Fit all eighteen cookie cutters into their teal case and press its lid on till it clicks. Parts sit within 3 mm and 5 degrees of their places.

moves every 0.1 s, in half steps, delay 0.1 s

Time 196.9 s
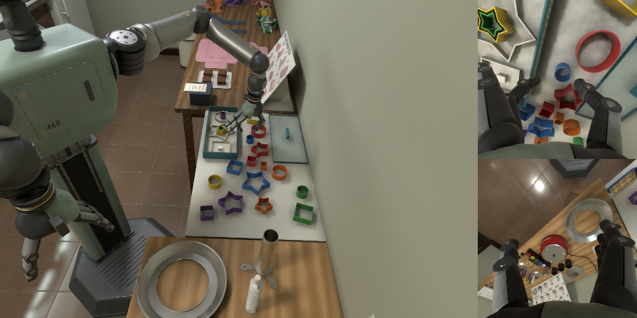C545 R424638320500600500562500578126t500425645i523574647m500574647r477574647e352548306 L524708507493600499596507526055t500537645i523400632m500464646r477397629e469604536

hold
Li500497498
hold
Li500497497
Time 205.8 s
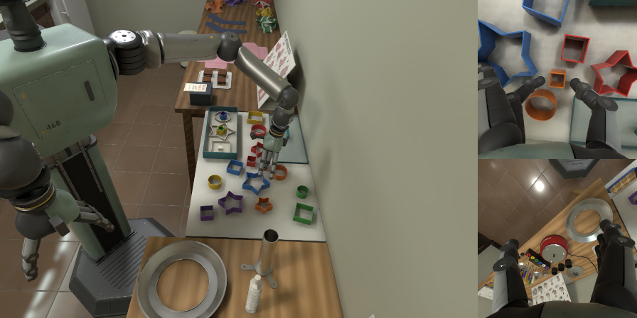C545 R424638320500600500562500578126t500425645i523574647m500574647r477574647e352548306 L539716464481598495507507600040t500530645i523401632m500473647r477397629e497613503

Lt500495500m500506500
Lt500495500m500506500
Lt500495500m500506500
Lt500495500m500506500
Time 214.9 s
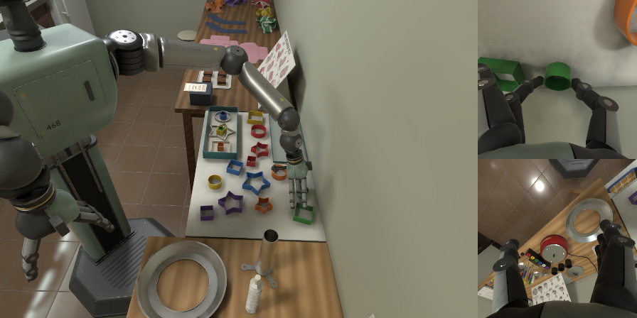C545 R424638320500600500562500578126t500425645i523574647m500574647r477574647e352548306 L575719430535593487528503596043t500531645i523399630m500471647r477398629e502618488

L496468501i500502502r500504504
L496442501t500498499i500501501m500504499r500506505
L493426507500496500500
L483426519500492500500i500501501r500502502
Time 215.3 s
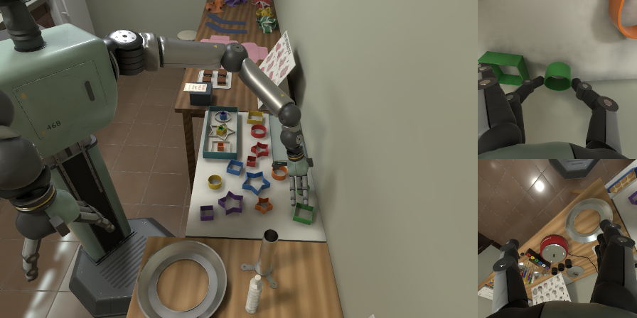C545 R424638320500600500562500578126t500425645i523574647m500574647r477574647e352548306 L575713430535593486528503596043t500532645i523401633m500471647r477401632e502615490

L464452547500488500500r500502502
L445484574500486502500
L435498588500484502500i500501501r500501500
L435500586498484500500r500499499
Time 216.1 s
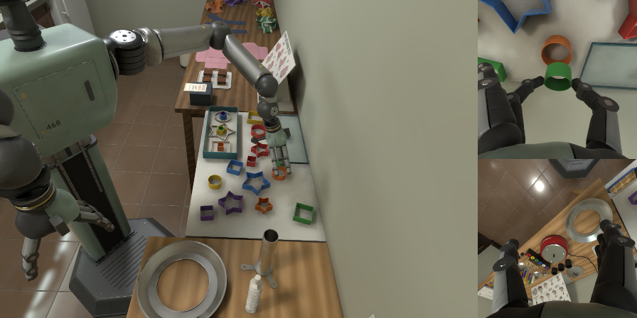C545 R424638320500600500562500578126t500425645i523574647m500574647r477574647e352548306 L554702460537593494508504600043t500532645i523403634m500471647r477407637e486609520

L435500586500484502500
L439500585500484500500e431486556
L437500585500484500500e427490554
L436498583498484500500
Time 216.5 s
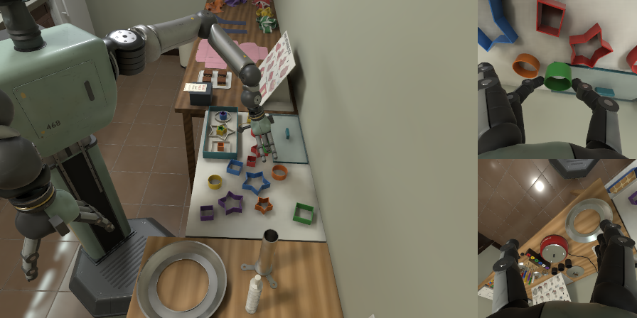C545 R424638320500600500562500578126t500425645i523574647m500574647r477574647e352548306 L541703479538593498497504600043t500532645i523403634m500471647r477406637e472605534

L438498583498486500500
L437498585500486502500
L436498583500484502500e421486533
L437500585500484500500
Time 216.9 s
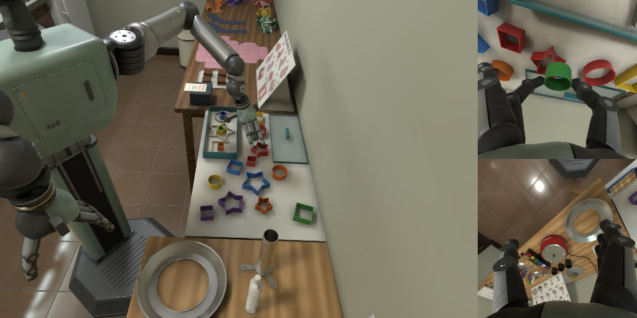C545 R424638320500600500562500578126t500425645i523574647m500574647r477574647e352548306 L527703498537593501485504599043t500532645i523403634m500471647r477406637e454602545

L439500585500484498500
L437498585500484500500e414480518
L437498585500486500500e411482513
L439498585500486500500e416482508
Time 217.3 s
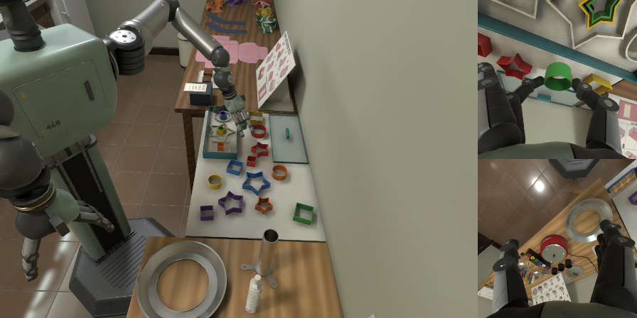C545 R424638320500600500562500578126t500425645i523574647m500574647r477574647e352548306 L513703517537593506473504596043t500532645i523403634m500471647r477406637e434597550

L437498585500484500500e419484503
L440500581500484500500e422482498
L445500575500484500500e442478495
L453500564500484500500e466462492
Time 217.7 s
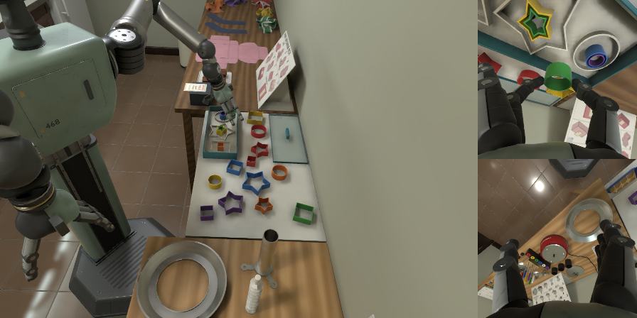C545 R424638320500600500562500578126t500425645i523574647m500574647r477574647e352548305 L500703535536593510462505592043t500532645i523403634m500471647r477406637e416594551

L466508545500484500500e495458493
L477516529500486500500e513472495
L490510512e510486498
hold
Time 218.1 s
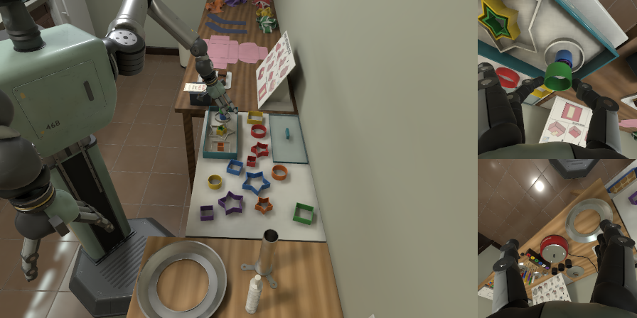C545 R423638320500600500562500578126t500425645i523574647m500574647r477574647e352548306 L492705546535593514452505587043t500532645i523403634m500471647r477406637e413587550

hold
hold
L496502501502500502500
L496506501503500504500
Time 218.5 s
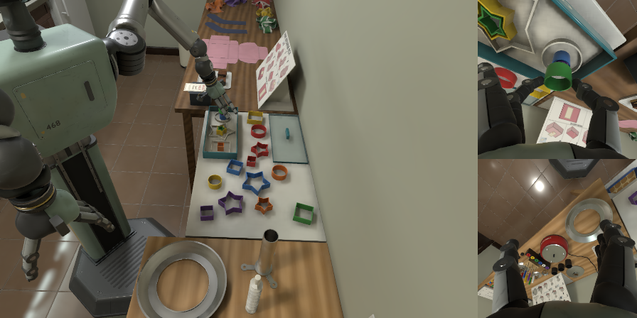C545 R424638320500600500562500578126t500425645i523574647m500574647r477574647e352548306 L492705547535593514451505587043t500532645i523403634m500471647r477406637e414586550

L496512501
L498520500
L498526500
L498530500
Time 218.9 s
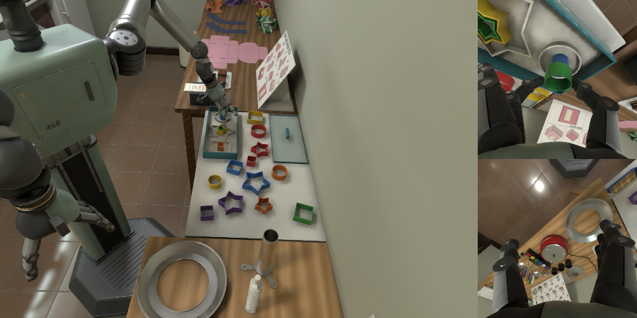C545 R424638320500600500562500578126t500425645i523574647m500574647r477574647e352548306 L492708547533593515451503587043t500532645i523403634m500471647r477406637e416588550

L498526500
L498520498
L496510499
hold
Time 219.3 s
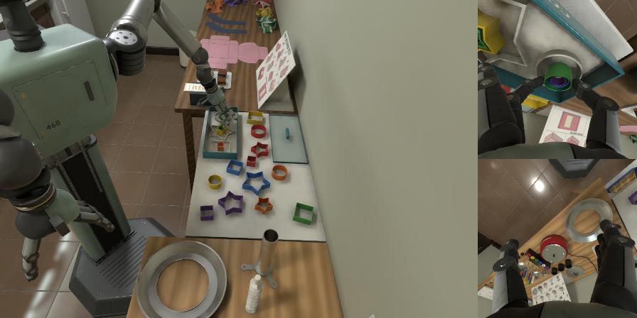C545 R424638320500600500562500578126t500425645i523574647m500574647r477574647e352548306 L492714547533593515451503587043t500532645i523403634m500471647r477406637e419591551

hold
hold
L498500500t500498500m500503500r500497498
Lt500499500m500501500r500499499
Lt500501500m500499500r500501500
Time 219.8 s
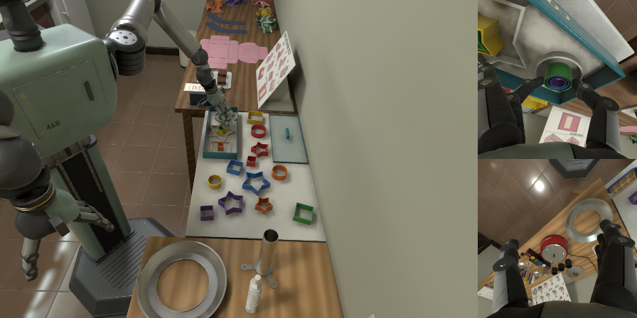C545 R424638320500600500562500578126t500425645i523574647m500574647r477574647e352548306 L492715547533593515451503587043t500532645i523403634m500471647r477406637e419591551

Lr500501501
Lt500501500m500499500r500502502
Lt500502500m500499500r500502502
Lt500504500m500497500r500500501
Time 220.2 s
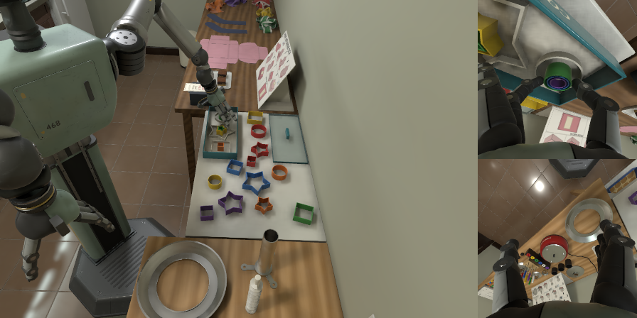C545 R424638320500600500562500578126t500425645i523574647m500574647r477574647e352548306 L492715547533593515451503587045t500533645i523403634m500470647r477406637e419591551

L496492501t500506500i500498499m500493500r500496497
L496468501t500505500i500497497r500493494
L497450496t500503500i500496496r500492493
L501458482498508502500r500495496
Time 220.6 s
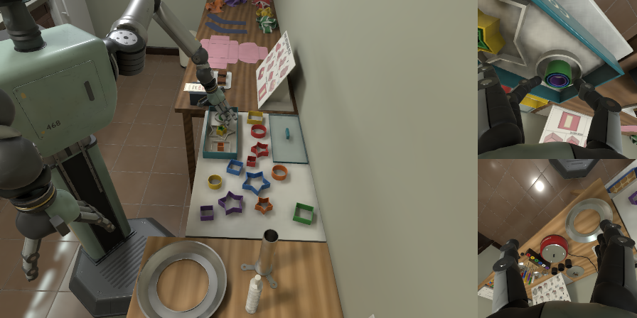C545 R424638320500600500562500578126t500425645i523574647m500574647r477574647e352548306 L492712547533593515451503587054t500537645i523402634m500465647r477404635e418590550

L509478462497514505500i500497498r500496497e512494500
L520494433495516507500i500495495e535506502
L529498407497518507500i500494495r500496496e555512502
L531498396498518509500e569516499
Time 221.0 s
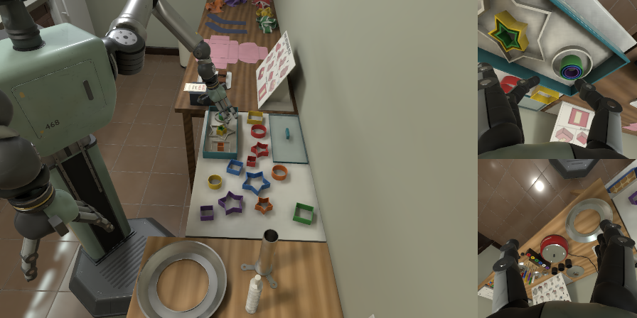C545 R423638320500600500562500578126t500425645i523574647m500574647r477574647e352548306 L494707538531594510459504591057t500538645i523401633m500463647r477401632e421587550

L531496394497516507500i500498498e575518496
L529498395497516507500e582522491
L531496392497516507500e587528486
L529496395500516508500e588532481
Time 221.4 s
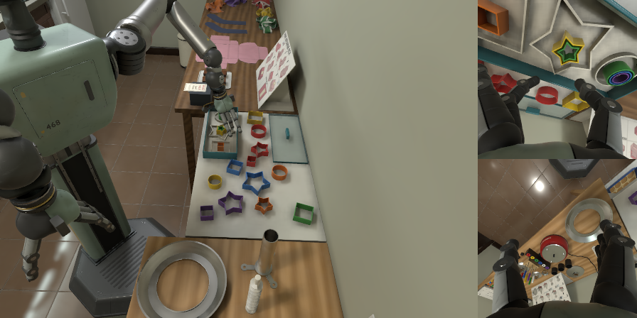C545 R424638320500600500562500578126t500425645i523574647m500574647r477574647e352548306 L502707515527596505471503596057t500538645i523398629m500463647r477398629e437591549

L531496392500518508500
L531498396497518507500
L531498396497516507500
L531496396500516508500
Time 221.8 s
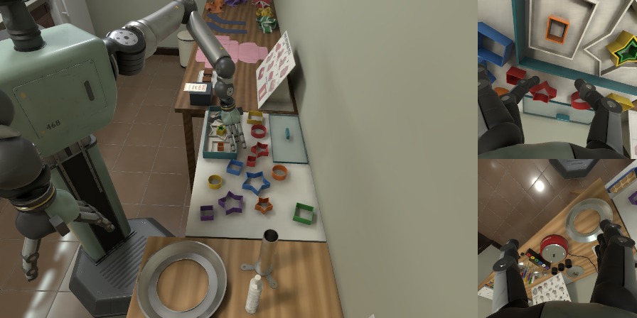C545 R424638320500600500562500578126t500425645i523574647m500574647r477574647e352548306 L509707491522598500483503599057t500538645i523397629m500463647r477398629e457598543

L533496392500518508500
L533498394499518506500
L531498396499516506500
L531496392499516506500
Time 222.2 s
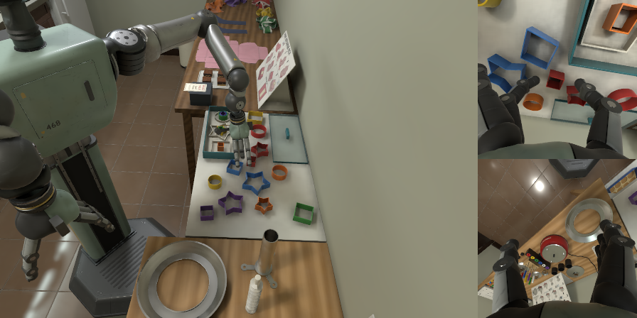C545 R424638320500600500562500578126t500425645i523574647m500574647r477574647e352548306 L517707468516599497496504600057t500538645i523397629m500463647r477398629e476606531

L531496394501516506500
L533496394501518508500e570522405
L533496394501518508500
L533496394501516506500
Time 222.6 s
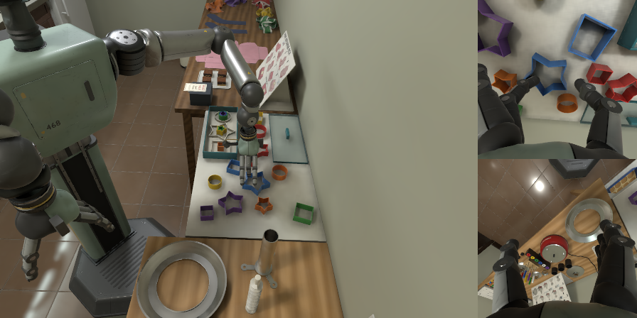C545 R424638320500600500562500578126t500425645i523574647m500574647r477574647e352548306 L524707445509599496508504600057t500538645i523397629m500463647r477398629e492613512

L531498394499516506500
L527498407499518506500e538504399
L522500425501518506500e528490411
L518510446501516506500e520498423
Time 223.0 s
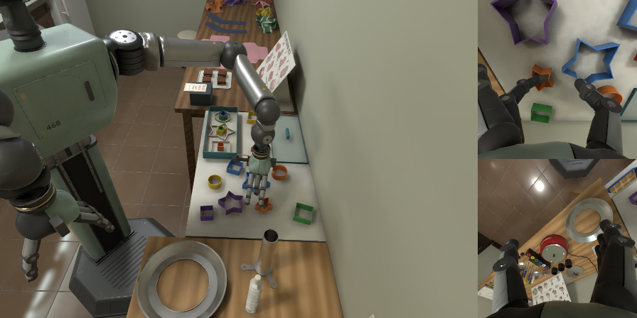C545 R424638320500600500562500578126t500425645i523574647m500574647r477574647e352548306 L531707422502600495521504598057t500538645i523397629m500463647r477398629e502615490

L510522466501514506500e510504445
L503518483500510502500e506508466
L501504496
hold
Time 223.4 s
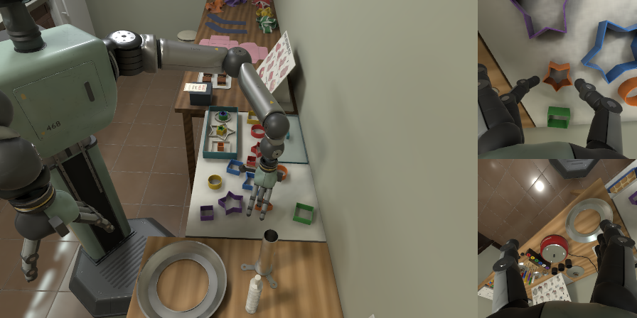C545 R424638320500600500562500578126t500425645i523574647m500574647r477574647e352548306 L534710413498600496531504595057t500538645i523397629m500463647r477398629e505615478

hold
hold
hold
L498512500t500497500m500504500
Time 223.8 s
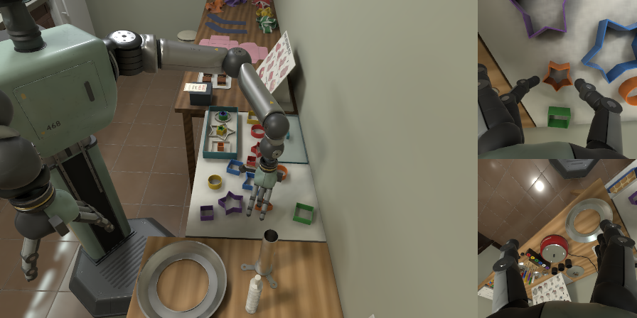C545 R424638320500600500562500578126t500425645i523574647m500574647r477574647e352548306 L534711413498600496531504595057t500538645i523397629m500463647r477398629e505615478

L498528502498502498500t500495500m500505500
L498534502m500505500
L498532502t500495500m500505500
L500518498t500495500m500505500
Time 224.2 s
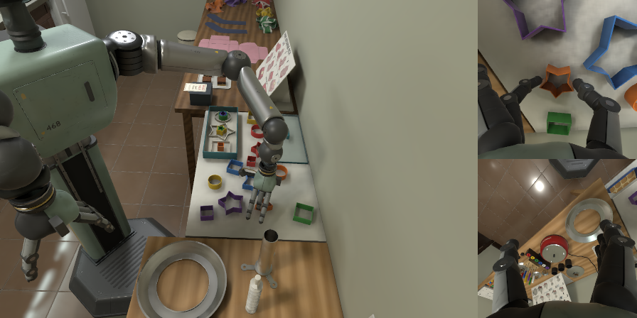C545 R424638320500600500562500578126t500425645i523574647m500574647r477574647e352548306 L534717413499600495532505595049t500534645i523397629m500467647r477398629e505618478

Lt500495500m500506500
Lt500495500m500506500
Lt500495500m500506500
Lt500495500m500506500
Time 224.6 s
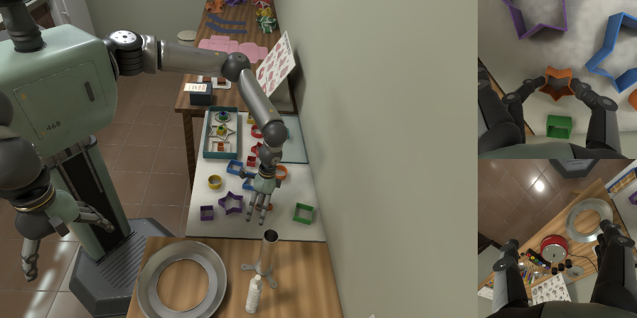C545 R424638320500600500562500578126t500425645i523574647m500574647r477574647e352548306 L534718413499600495532505595039t500530645i523397629m500473647r477398629e504619477

Lt500498499i500501501m500505498r500501501
Lt500498499i500504503r500503503
L496494501i500504504r500504504
L496470501i500505504m500504499r500506505
L498442502i500505504
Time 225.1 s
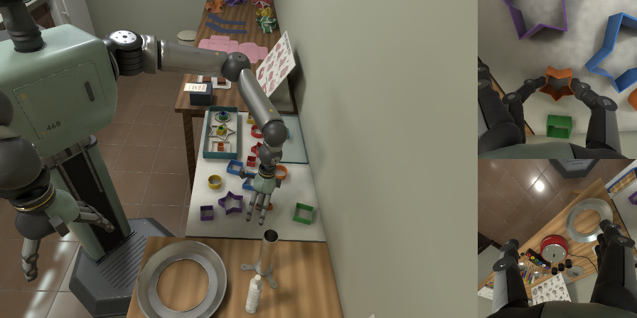C545 R424638320500600500562500578126t500425645i523574647m500574647r477574647e352548306 L534718413499600495532505595037t500529645i523400631m500475646r477400631e504619477

L496426511500504500500r500502502e503462514
L488428523500510500500i500504503r500503502e501448524
L475452553500516500500e495450548
L465482582502520500500r500501501e481472573
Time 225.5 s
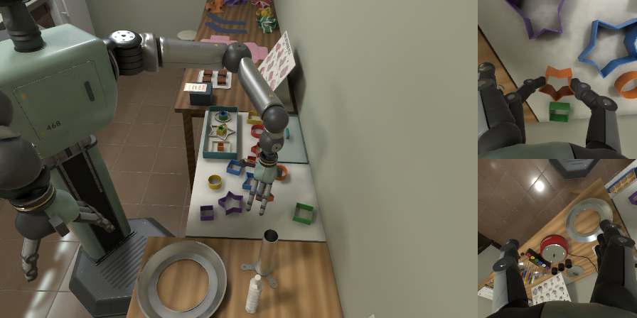C545 R424638320500600500562500578126t500425645i523574647m500574647r477574647e352548306 L533704415499600495535505593037t500529645i523405635m500475646r477404635e505611482

L459498595500522500500r500501501e475490584
L457502598500522502500
L459500595500520502500r500499499
L459500595500520500500
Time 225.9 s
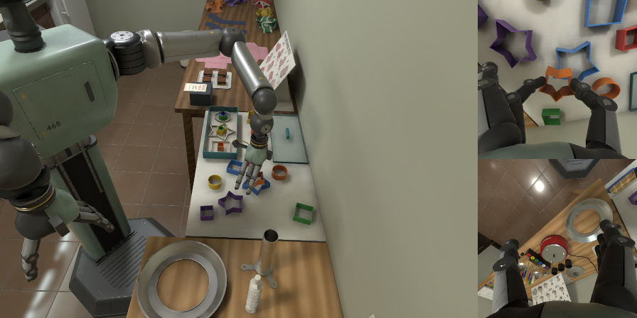C545 R424638320500600500562500578126t500425645i523574647m500574647r477574647e352548306 L526702435498600495550505587037t500529645i523407637m500475646r477406636e499607501

L459498593500522500500r500499499
L457498596500522500500
L459498593500522500500r500502501
L461498593500520500500
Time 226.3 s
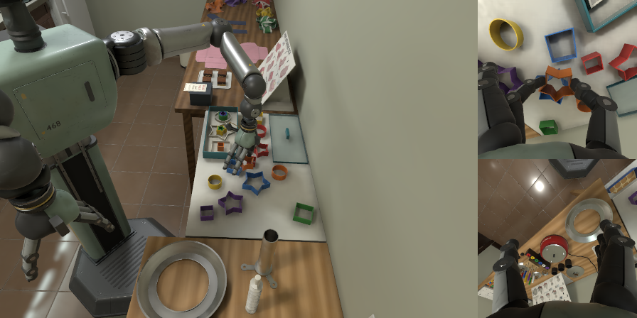C545 R424638320500600500562500578126t500425645i523574647m500574647r477574647e352548306 L517702456497600496563505577037t500529645i523407637m500475646r477405635e487607520

L461498593502520500500
L461498593502522500500
L459498593500522500500
L459500593500520500500
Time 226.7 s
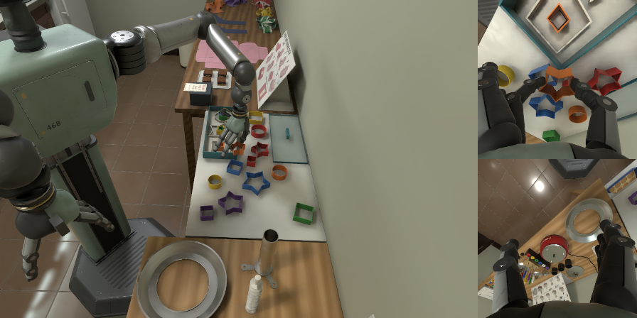C545 R424638320500600500562500578126t500425645i523574647m500574647r477574647e352548306 L508702477497600497575505566037t500529645i523407637m500475646r477407636e471607535

L459500595500520500500
L459498593500522500500e423476535
L460498591502522500500e428472530
L461498593502522500500e426480526
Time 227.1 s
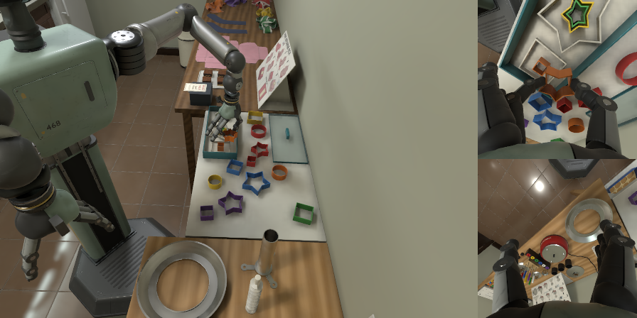C545 R424638320500600500562500578126t500425645i523574647m500574647r477574647e352548306 L500702498496600497584505553037t500529645i523407637m500475646r477407636e453603545

L465500582500520498500
L471502571500520498500
L479508549502522500500
L485516529502520500500
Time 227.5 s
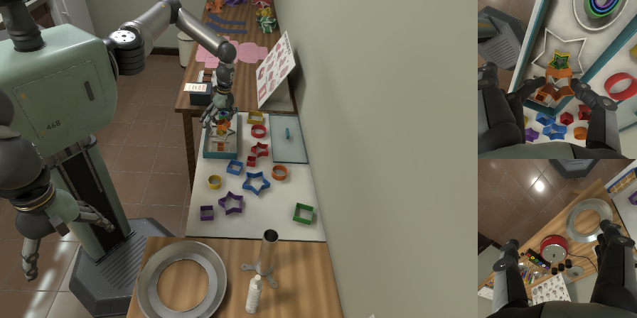C545 R423638320500600500562500578126t500425645i523574647m500574647r477574647e352548306 L492703516496600498592505539037t500529645i523407637m500475646r477407636e438599550

L492512514500512500500
hold
hold
hold
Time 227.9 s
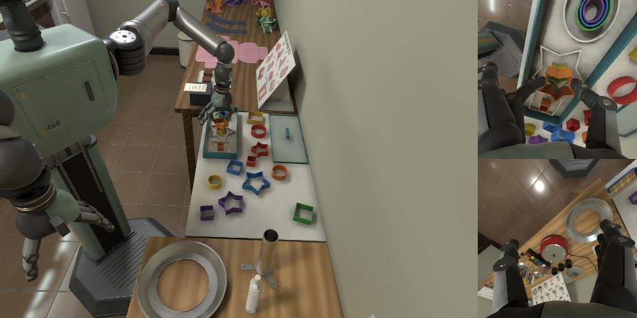C545 R424638320500600500562500578126t500425645i523574647m500574647r477574647e352548306 L491705520495600499595505530037t500529645i523407637m500475646r477407636e437598550

L496500501
L498506498502498500500
L498514498
L498520500
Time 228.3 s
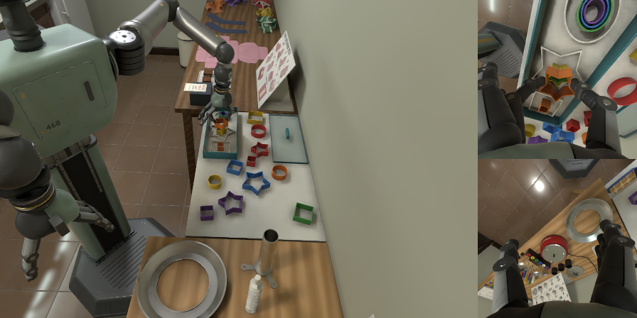C545 R423638320500600500562500578126t500425645i523574647m500574647r477574647e352548306 L490706520495600499595505531037t500529645i523407637m500475646r477407636e437598550

L498526500e512512498
L498530498e514514497
L498526498e512510498
L498520500
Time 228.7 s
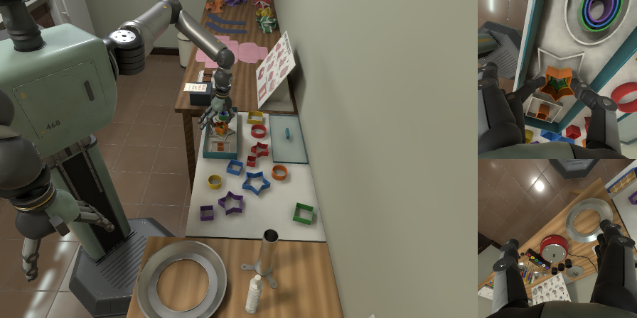C545 R424638320500600500562500578126t500425645i523574647m500574647r477574647e352548306 L490712520495600500595505531037t500529645i523407637m500475646r477407636e439600549

L498510500
hold
hold
L498500498m500502500
L498502498t500499500m500501500
